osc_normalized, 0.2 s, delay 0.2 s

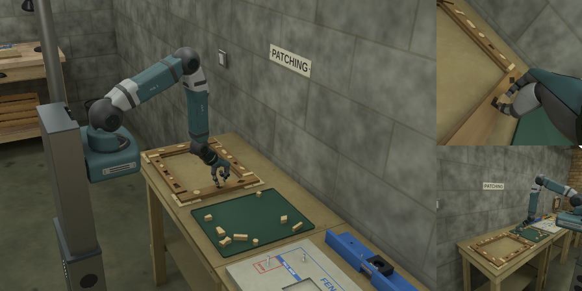R 531 69 60, 0 2 -100, 100 8 0, 9, tips 15 30 124, 16 65 126, 7 44 68. Base. Camera -255 -1377 1073, 42 78 -46, 88 -47 0

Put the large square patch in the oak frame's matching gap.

[0.000, 0.000, 0.000, 0.000, 0.000, 0.000, 1.00, 0.000, 0.000, 0.000, 0.000, 0.000, 0.000, 0.000, 0.000, 0.000, 0.000, 0.000, 0.000]
